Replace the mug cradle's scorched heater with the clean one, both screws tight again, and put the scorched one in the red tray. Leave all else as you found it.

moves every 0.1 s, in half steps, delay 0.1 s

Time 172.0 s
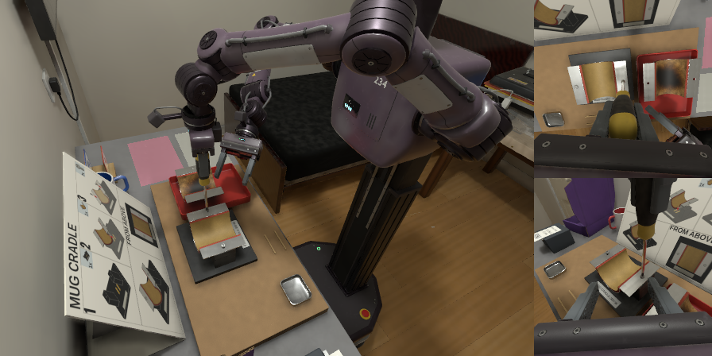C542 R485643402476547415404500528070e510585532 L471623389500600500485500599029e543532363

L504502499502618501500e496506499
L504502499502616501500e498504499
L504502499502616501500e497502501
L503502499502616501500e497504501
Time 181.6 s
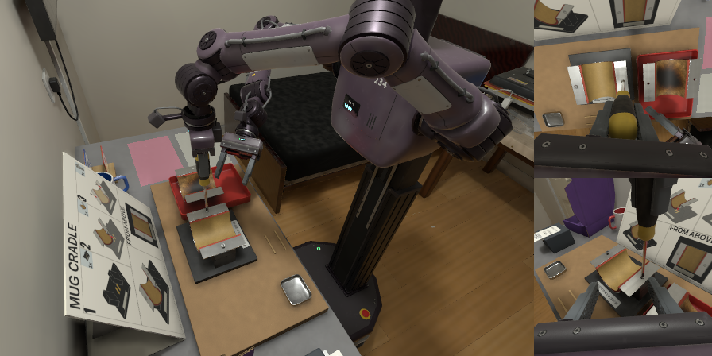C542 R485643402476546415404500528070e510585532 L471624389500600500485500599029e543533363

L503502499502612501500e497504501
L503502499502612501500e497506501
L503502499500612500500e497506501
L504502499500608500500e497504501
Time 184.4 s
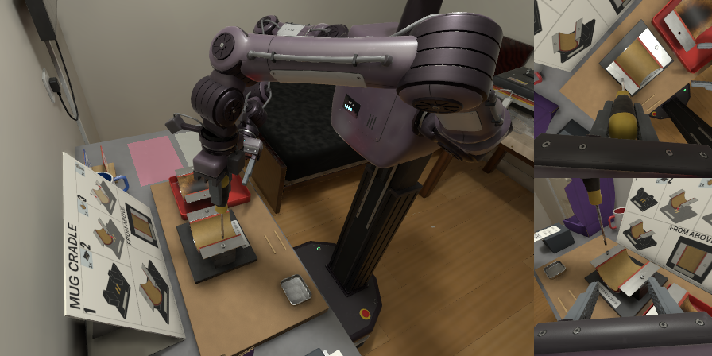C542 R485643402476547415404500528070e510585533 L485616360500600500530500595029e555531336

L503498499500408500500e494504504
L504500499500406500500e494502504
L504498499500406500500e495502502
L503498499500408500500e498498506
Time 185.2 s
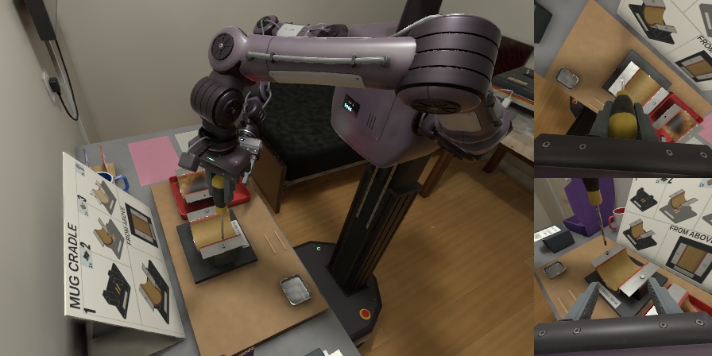C542 R485643402476547415404500528070e510585533 L485616360500600500410500543029e555532336

L503500499500408500500
L503496499500408500500e496500505
L504498499500408500500e498496506
L504498499500408500500e498498506
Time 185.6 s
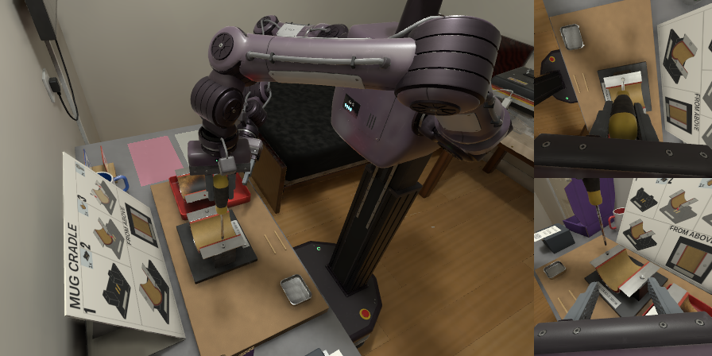C542 R485643402476547415404500528070e510585533 L484616360500600500404500473029e555532335

L504500499500408500500e495504502
L503498499500408500500e497502503
L503498499500412500500
L504498499500428500500e499500504
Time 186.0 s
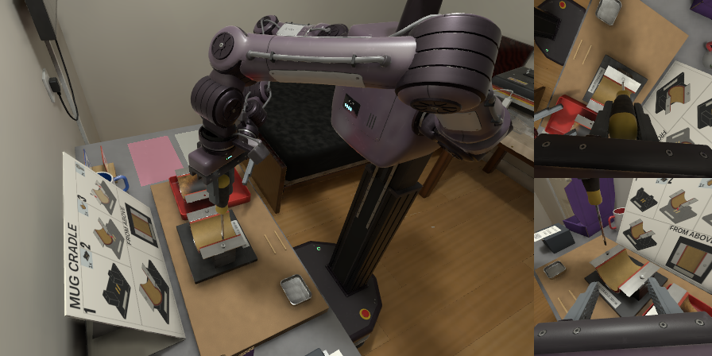C542 R485643402476547415404500528070e510585533 L484616360500600500444500417029e555532336

L504498499500450500500
L503498499500474500500
hold
hold
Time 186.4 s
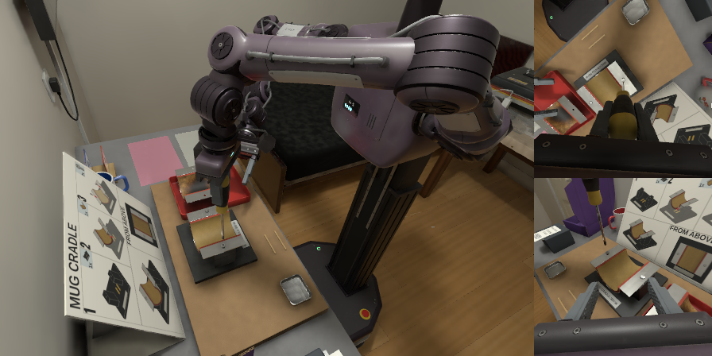C542 R485643402476546415404500528070e510585533 L484616361501600500473500404029e555532336

hold
L504504499499522502500e502494505
L505510498501546503500
L505512498500554500500
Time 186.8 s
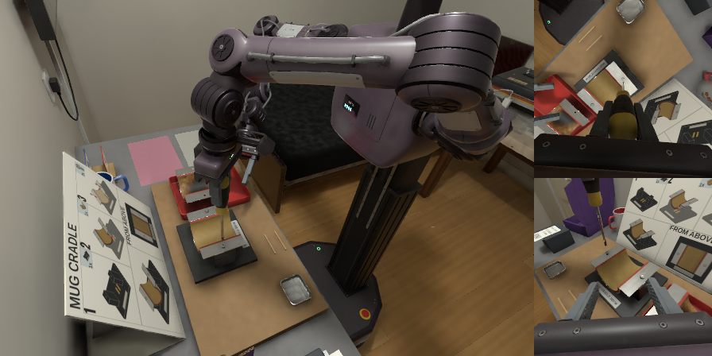C542 R485643402476547415404500528070e510585533 L484617360500600500462500408029e555531336

L503510499500552500500
L503512499499552502500
L504512499499548502500
L504514499500530500500e495498509
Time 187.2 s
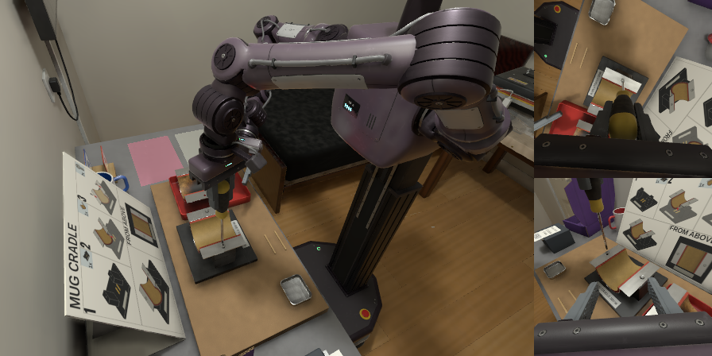C542 R485643402476547415404500528070e510585533 L484620360499600500428499431029e555531336

L504514499500518500500
L504508499500548500500
L503504499500590500500
L503504499500608500500e497498508
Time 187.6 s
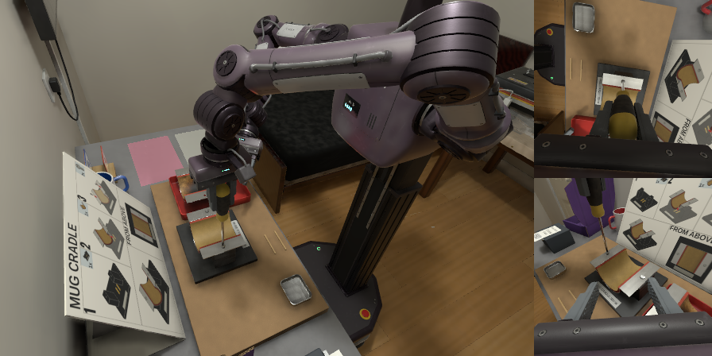C542 R485643402476546415404500528070e510585532 L485622360500600500409500459029e555529338

L503504499499610502500e496504501
L503504497499612502500e496506499
L503504497499612502500e496506499
L503504499499612502500e497504501
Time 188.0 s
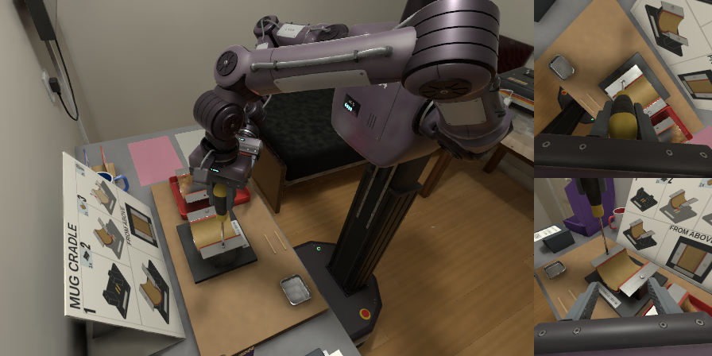C542 R485643402476547415404500528070e510585532 L485622360500600500409500542029e555528339

L503504499499612502500e495502502
L503504499499612502500e496504501
L503504499499612502500e496504501
L503504499499612502500e496504499
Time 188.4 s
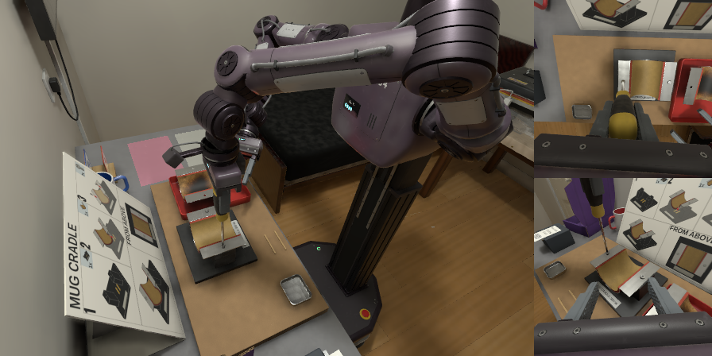C542 R485643402476547415404500528070e510585532 L485622360500600500472500596029e555528339

L503504497500612500500e494506498
L503504497500612500500e495508496
L503504499500614500500e497504501
L503504499499612502500e497502503
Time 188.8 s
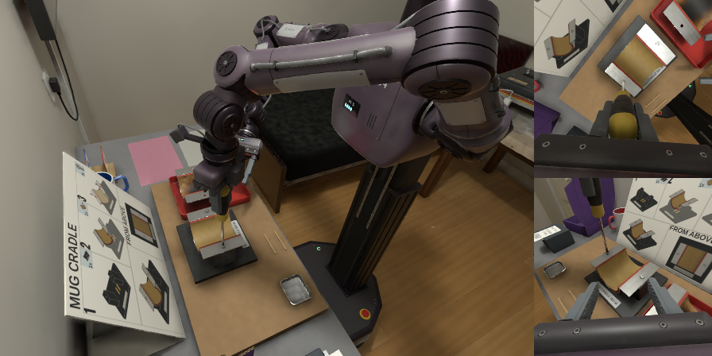C542 R485643402476547415404500528070e510585532 L485623360500600500555500584029e555528339

L503504499499612502500e496504501
L503504499500612500500e496504501
L503502499500604500500e497502503
L503496499500564500500
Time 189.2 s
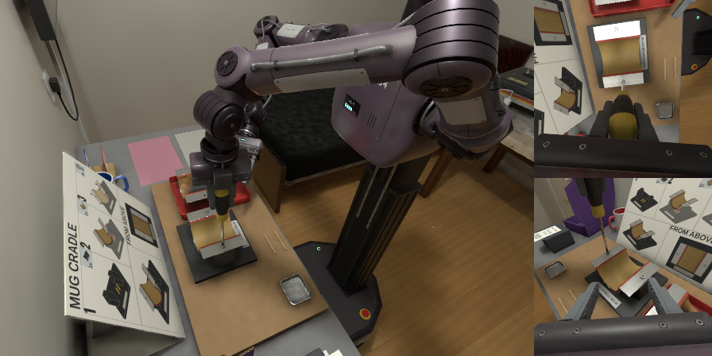C542 R485643402476546415404500528070e510585532 L485623360500600500599500514029e555528339

L503488499500514500500
L504488499499454502500
L504494499501408503500
L505498498502388501500
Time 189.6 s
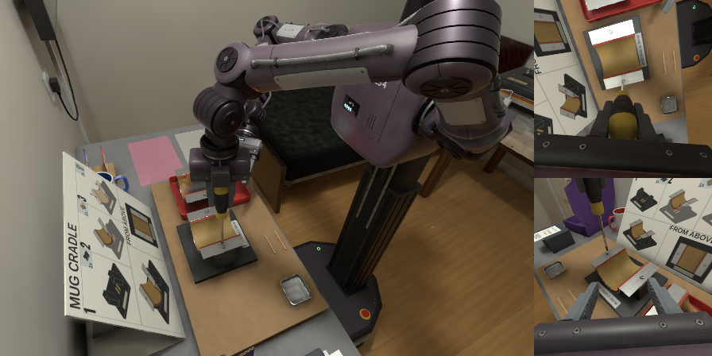C542 R485643402476546415404500528070e510585533 L485621360499600499598501521029e556528339

L503498497501384498500
L503500499500384500500e488520491
L502500501500386500500
L504498501500386500500e495512496
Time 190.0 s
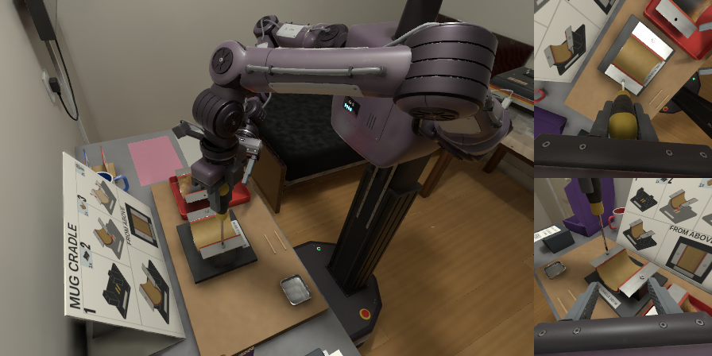C542 R485643402476547415404500528070e510585533 L485621360500600500545500589029e554533334

L504498499500384500500e496508499
L504496499499384502500e497502501
L503498499502386501500e499498504
L503500499502384501500e497504503
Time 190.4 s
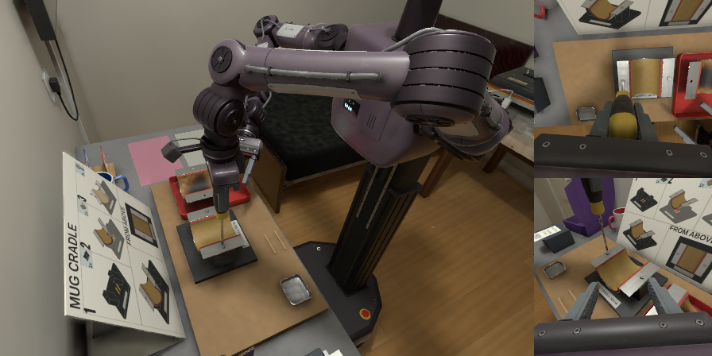C542 R485643402476547415404500528070e510585533 L485621360500600500459500591029e554535333

L503498499500384500500e497502503
L504498499500384500500e496500505
L504498499500384500500e495502502
L504498499500386500500e497502503
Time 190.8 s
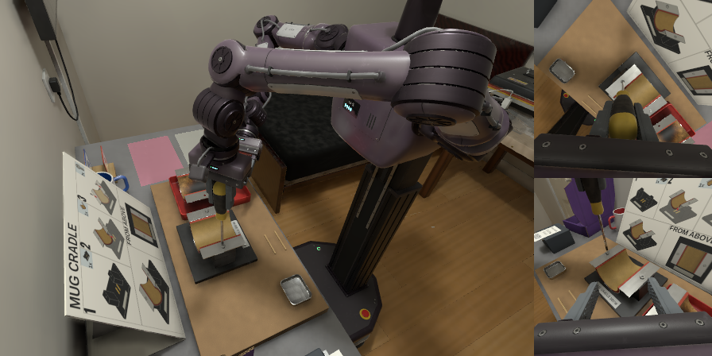C542 R485643402476547415404500528070e510585533 L485621360500600500403500526029e554535333

L503498499502384501500e497502503
L503500499502384501500e497502503
L503498499500384500500e496500505
L504498499500384500500e495506502
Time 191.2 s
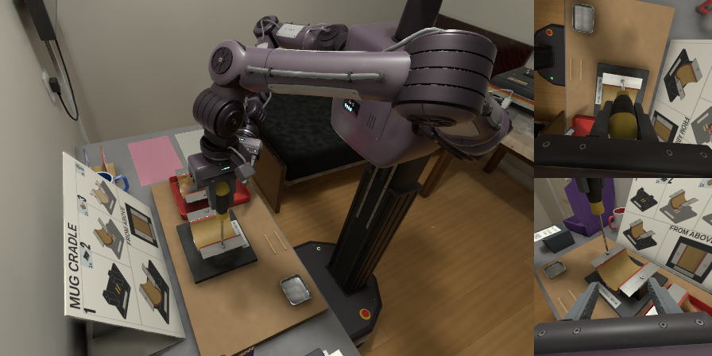C542 R485643402476547415404500528070e510585533 L485621360499600500419500441029e554535333

L504500499502386501500e495504502
L504506499502386501500e492510497
L503510499500392500500e492510499
L503510497500432500500e494504504
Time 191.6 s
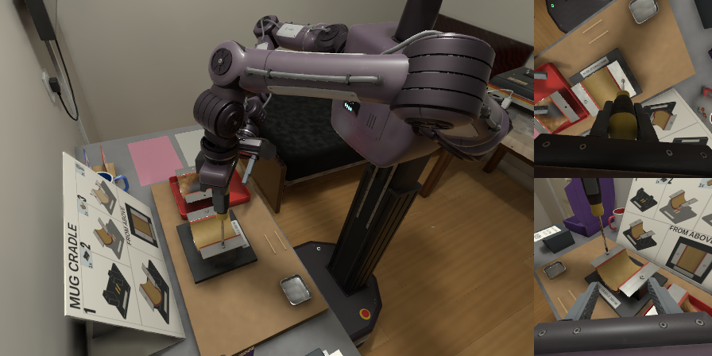C542 R485643402476547415404500528070e510585533 L485622360499600500494500400029e554536333

Le498500506
L504502499500498500500
L504502499500500500500
L503502499500508500500
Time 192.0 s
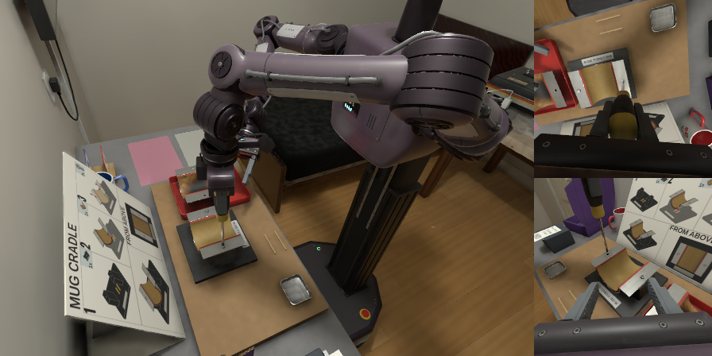C542 R485643402476546415404500528070e510585533 L485623360500600500514500401029e554536333

L503502499500550500500
L503502499500594500500e500482517
L504502499499614502500
L504502499499618502500
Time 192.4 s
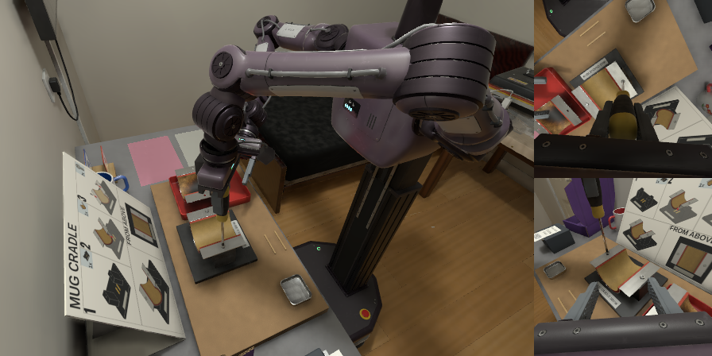C542 R485643402476546415404500528070e510585532 L485623360500600501467501406029e554534335

L503502499497618501500e502474529
L503502499498618499500
L503502499497616501500e499490515
L504502499497616501500e497502503
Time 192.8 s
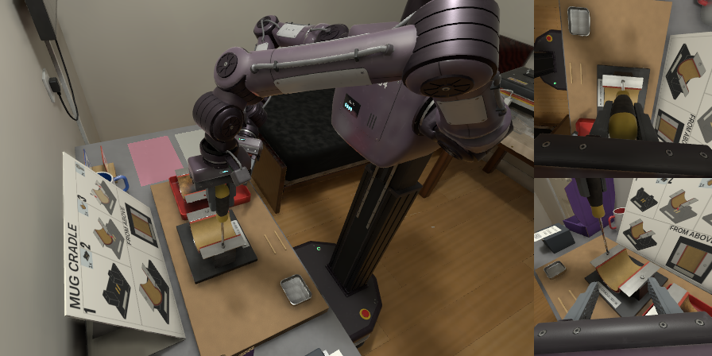C542 R485643402476546415404500528070e510585532 L485623360500600501406500467029e556528339

L503502497499618502500e496504501
L503502497500616500500e496506501
L503502499499616502500e495502502
L503502499499616502500e496500505
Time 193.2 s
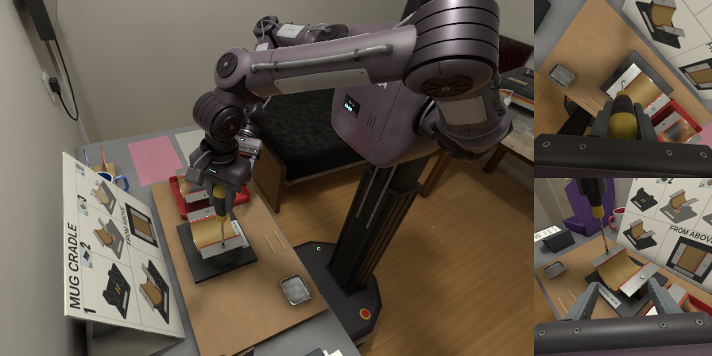C542 R485643402476547415404500528070e510585532 L485623360500600501415500553029e556528339

L503502499499616502500e497502503
L503502499499616502500e496506501
L503502499499616502500e497502503
L503502499499616502500e497502501
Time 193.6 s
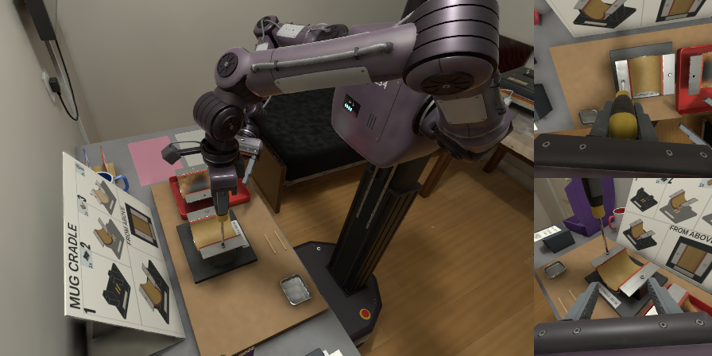C542 R485643402476546415404500528070e510585532 L485623360500600500488500599029e556527340

L503502499499616502500e494506498
L503502499499616502500e496504499
L503502499500616500500e496504499
L503502499500616500500e497502501
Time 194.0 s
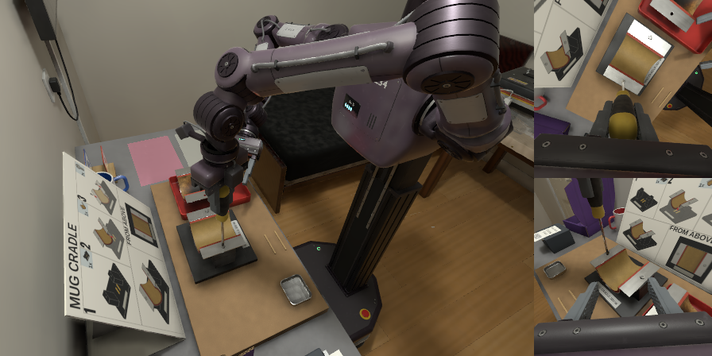C542 R485643402476547415404500528070e510585532 L485623360500600500570500571029e556527340

L503502499500616500500e497502501
L503500499499608502500e497506497
L504494499499566502500
L503486499500514500500
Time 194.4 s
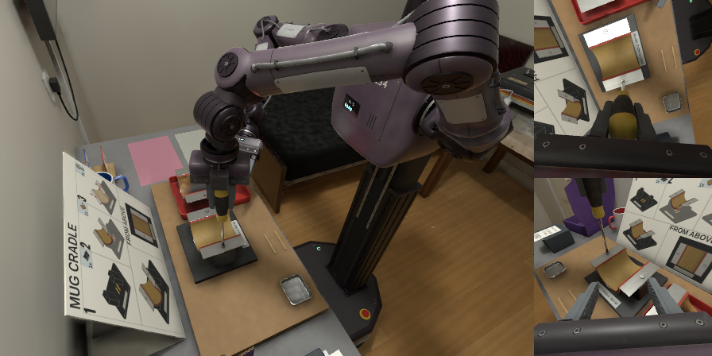C542 R485643402476547415404500528070e510585532 L485623360500600500600500498029e556527340

L503486499500454500500
L504494501502406501500
L504498499502388501500
L503498497500384500500
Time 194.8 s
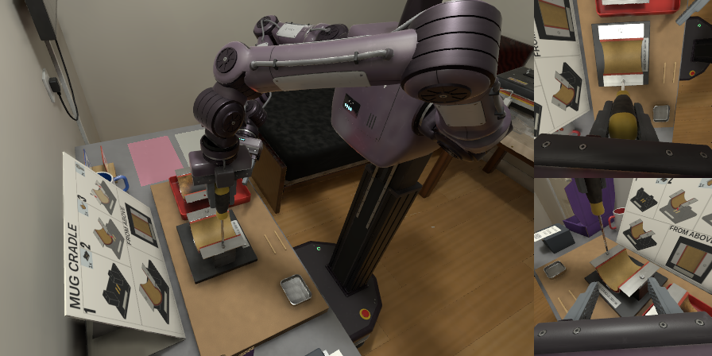C542 R485643402476546415404500528070e510585532 L485621360500600500591500542029e556529338

L503500499500384500500e489524490
L504500501500386500500
L504498499500386500500e493512495
L504498499500384500500e494508498
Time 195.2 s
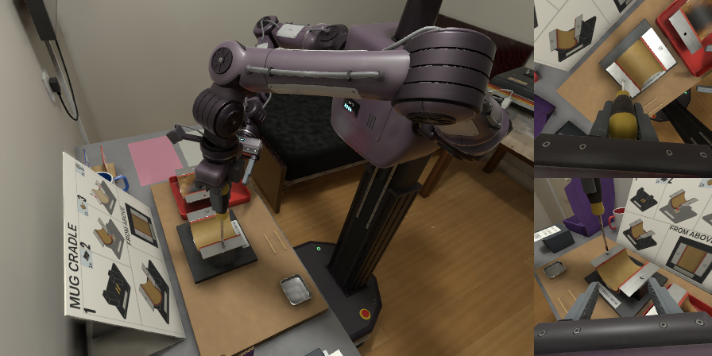C542 R485643402476547415404500528070e510585533 L485621360500600500525500597029e554534334

L503498499500384500500e497504503
L503498499500386500500e498498506
L503498499500386500500e497502501
L504498499500384500500e497502501
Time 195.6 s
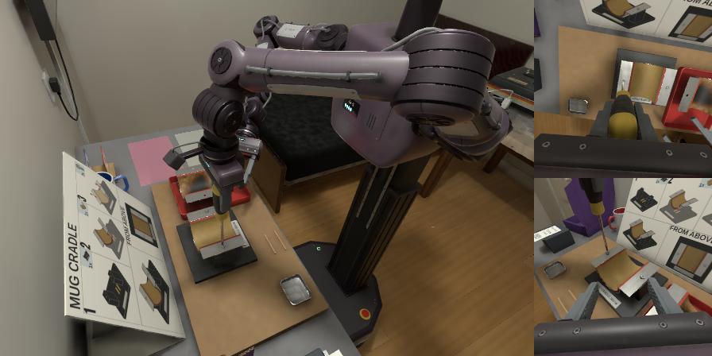C542 R485643402476546415404500528070e510585533 L485621360500600500441500581029e554535334

L504500499500384500500e497504501
L503498499500384500500e497502503
L503498499500384500500e499500504
L504498499500384500500e497504501
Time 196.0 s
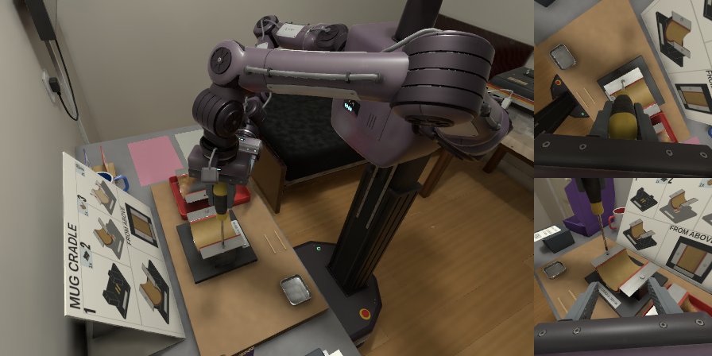C542 R485643402476547415404500528070e510585533 L485621360500600500400500504029e554535333

L504498499500384500500e497502501
L503498499502384501500e499498504
L503500499502386501500e497502503
L504500499500386500500e497504503
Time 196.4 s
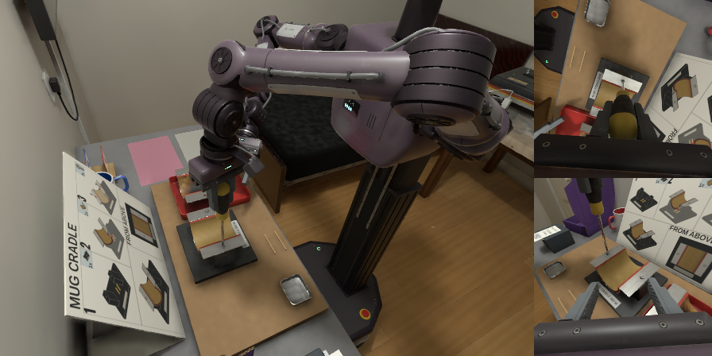C542 R485643402476547415404500528070e510585533 L485621360500600500434500425029e554535333

L504506499500384500500e492512497
L503512499500400500500
L503508499500482500500
L503502497500570500500
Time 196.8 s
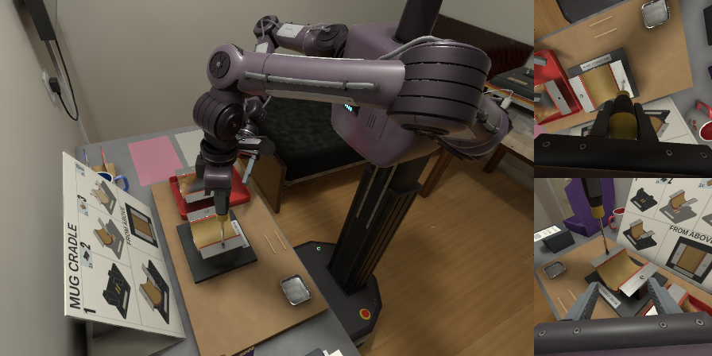C542 R485643402476547415404500528070e510585533 L485623360500600500502500400029e553537332

L504502499499610502500
L504502499499616502500
L503502499498616499500e502476524
L503502499498616499500
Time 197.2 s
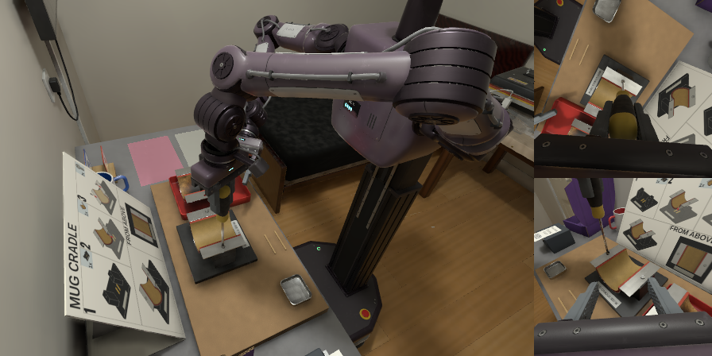C542 R485643402476546415404500528070e510585532 L485623360499600501429500430029e554534333

L503502499497616501500
L504502499499616502500
L503502499499616502500
L503502499499616502500e498494512
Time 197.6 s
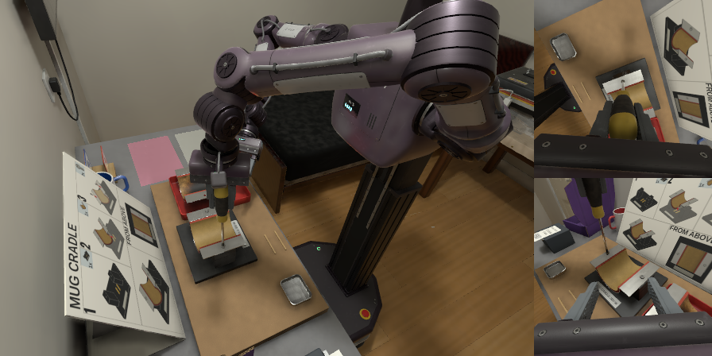C542 R485643402476546415404500528070e510585532 L485623360500600500401500511029e555529338

L503502499497616501500e495500507
L503502499499616502500e496500505
L503502499499616502500e496504501
L503502499499616502500e496506499
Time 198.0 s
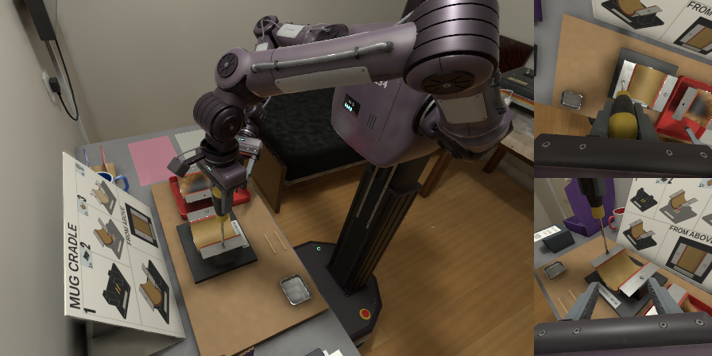C542 R485643402476546415404500528070e510585532 L485623360500600500447500585029e556527340

L503502499499616502500e496506499
L503502499500616500500e497502501
L503502499500614500500e496502501
L503502499500614500500e496506499
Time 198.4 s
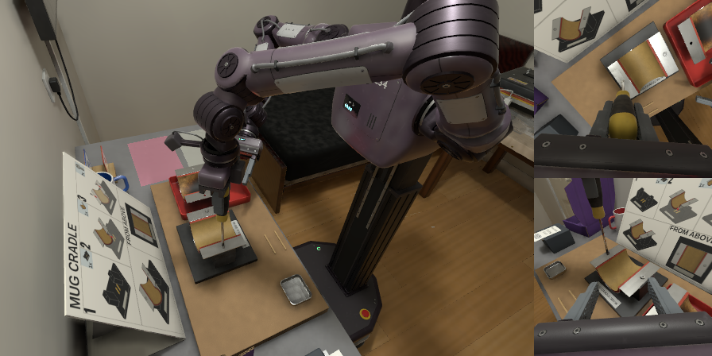C542 R485643402476546415404500528070e510585532 L485623360500600500533500595029e556527340

L503502499499616502500e498504499
L503502499500616500500e497504501
L503502499500616500500e496502501
L503500499500608500500e496504499
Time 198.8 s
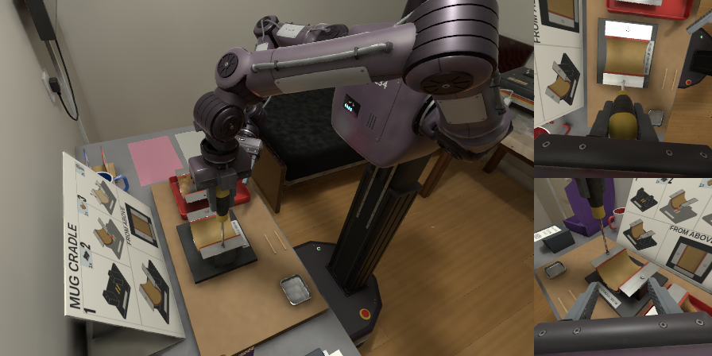C542 R485643402476546415404500528070e510585532 L485623360500600500594500535029e556527340

L503494499500566500500
L503486499502522501500
hold
hold
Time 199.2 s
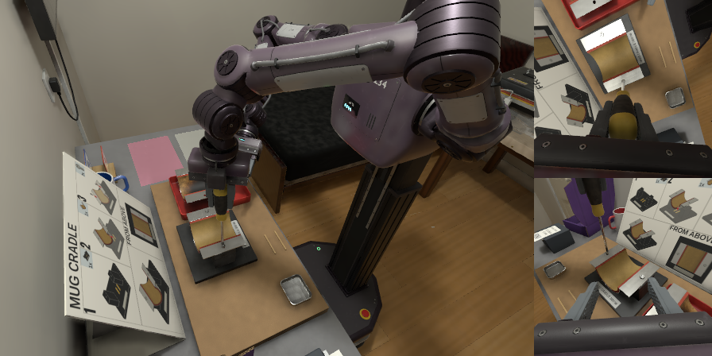C542 R485643402476547415404500528070e510585532 L484622360500600500600500494029e556527340

L504498499
hold
L503498499500490500500
L503498499498450499500
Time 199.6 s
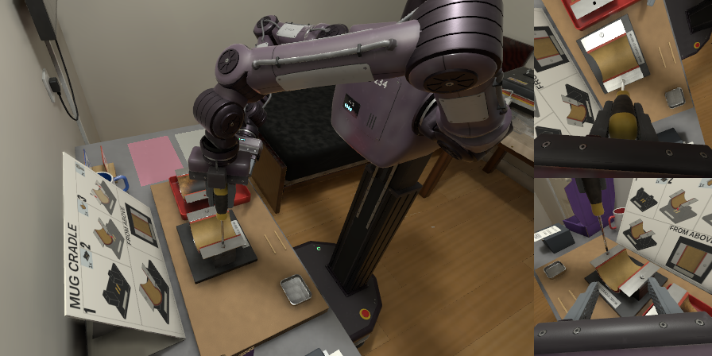C542 R485643402476547415404500528070e510585533 L485621360500600500600500495029e556527340

L503498499500406500500
L503500499499388502500
L505500498500386500500
L504498499500386500500
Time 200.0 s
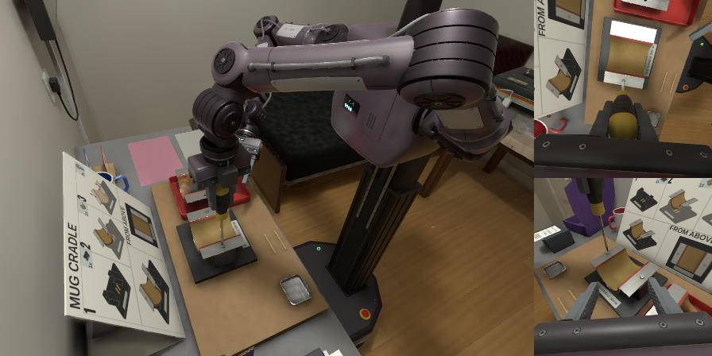C542 R485643402476547415404500528070e510585533 L485622360500600500579500561029e555531336

L503498499500384500500e490526488
L502498501500384500500e495512496
L504498501499384502500e497502503
L504498499499386502500e497502501
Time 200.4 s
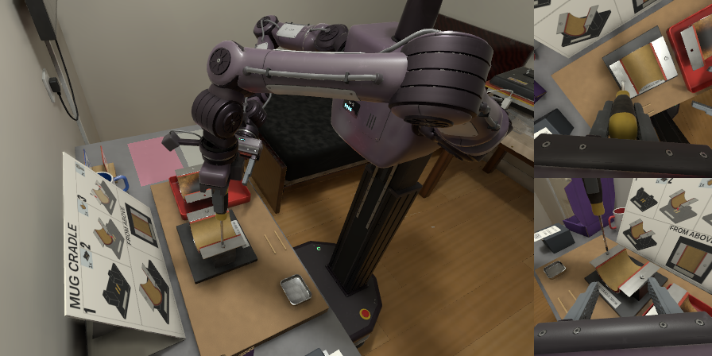C542 R485643402476547415404500528070e510585533 L484622360500600500502500600029e553535334

L504498499502386501500e497500503
L503500499502384501500e496500505
L503498499500384500500e495504502
L504498499500384500500e496500505
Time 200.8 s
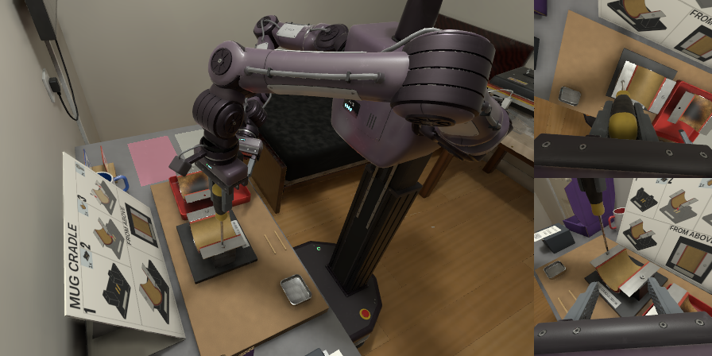C542 R485643402476547415404500528070e510585533 L485622360500600500424500565029e554535333

L504498499500384500500e497502503
L504498499500384500500e495504502
L503498499500384500500e496500505
L503500499500386500500e497502503
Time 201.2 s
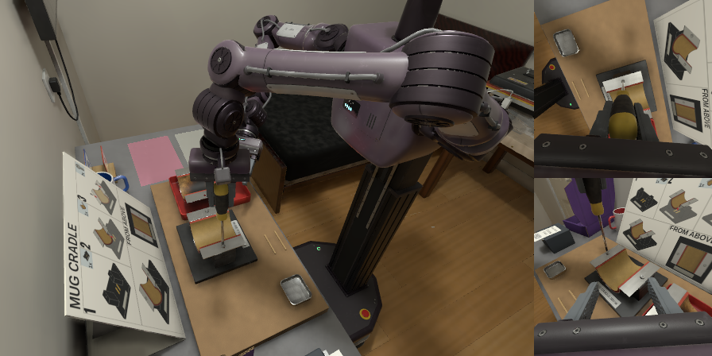C542 R485643402476546415404500528070e510585533 L485621360500600500402500481029e554535333

L503498499500386500500e497502503
L504498499500384500500e499502502
L504500499500384500500e497506501
L503506499502384501500e496506501
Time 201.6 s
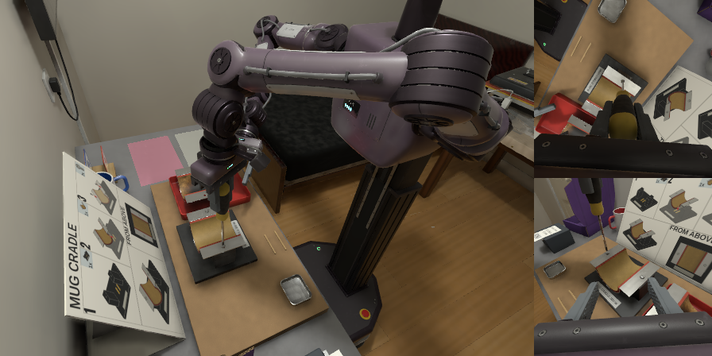C542 R485644402476547415404500528070e510585532 L485622360500600500453500412029e554535334

L503512499502400501500
L504510499500484500500e497502503
L504502499500572500500
L504502499499610502500
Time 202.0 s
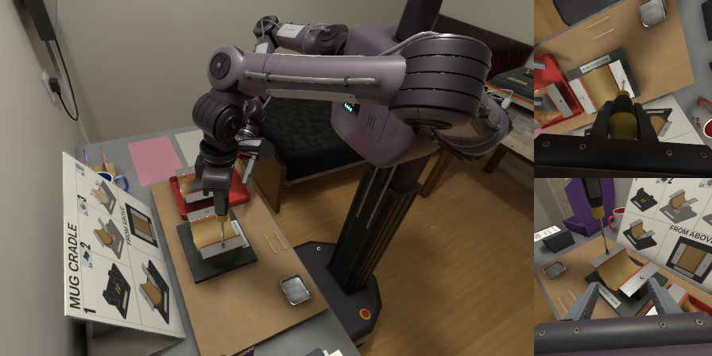C542 R485643402476547415404500528070e510585533 L485623360500600500487500401029e553536333

L504502499498616499500
L503502499498618499500
L503502497500618500500
L503502497500618500500
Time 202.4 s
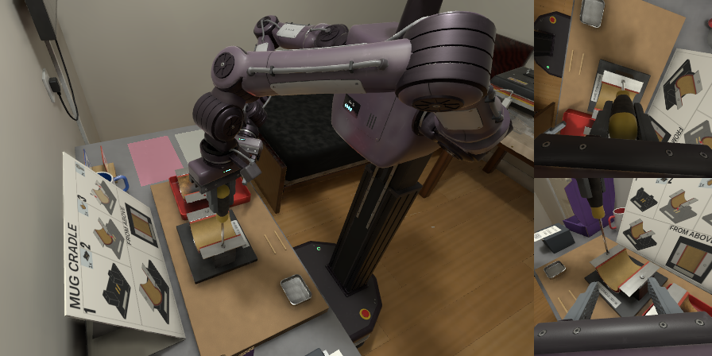C542 R485643402476546415404500528070e510585533 L485623360500600500415500447029e554531336

L504502499499616502500
L504502499497618501500e498494510
L503502499497618501500
L503502497500616500500e496500505
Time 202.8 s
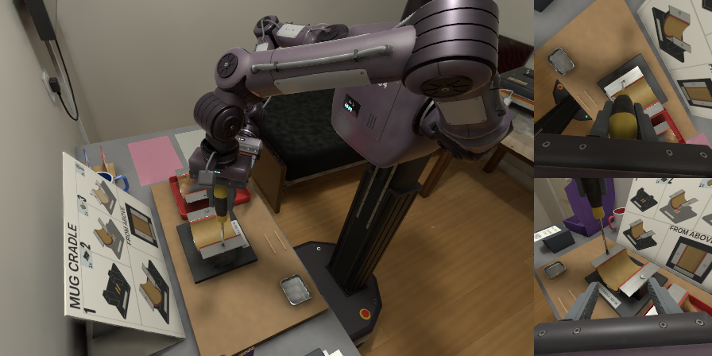C542 R485643402476546415404500528070e510585532 L485623360500600500405500532029e555528339

L503502497499618502500e494506498
L503502499499616502500e494506498
L503502499500616500500e496506501
L503502499500618500500e497502503
